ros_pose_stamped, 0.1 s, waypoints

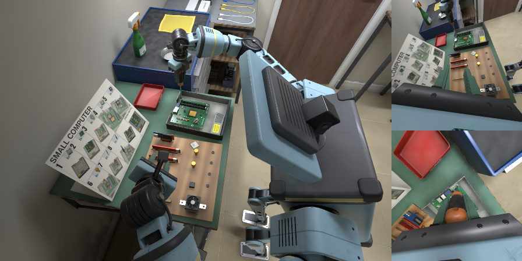R 607 -403 170, 5 0 -100, -48 -88 -2, 33. L 528 133 325, 16 -79 -59, -87 17 -47, 35. Base. Camera 365 416 911, 11 -57 -81, -98 -20 0
right_pose: {position: {x: 0.6067, y: -0.4034, z: 0.1699}, orientation: {x: -0.969, y: 0.246, z: -0.023, w: 0.005}}
right_gripper: {position: 0.0327}
left_pose: {position: {x: 0.5284, y: 0.1331, z: 0.3254}, orientation: {x: 0.484, y: -0.747, z: 0.423, w: 0.169}}
left_gripper: {position: 0.0347}
base: {forward: 0.0000, left: 0.0000, turn_left: 0.000}

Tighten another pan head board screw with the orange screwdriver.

right_pose: {position: {x: 0.6066, y: -0.4031, z: 0.1692}, orientation: {x: -0.994, y: -0.110, z: -0.021, w: 0.009}}
right_gripper: {position: 0.0000}
left_pose: {position: {x: 0.5285, y: 0.1328, z: 0.3256}, orientation: {x: 0.482, y: -0.748, z: 0.425, w: 0.169}}
base: {forward: 0.0000, left: -0.0002, turn_left: 0.000}
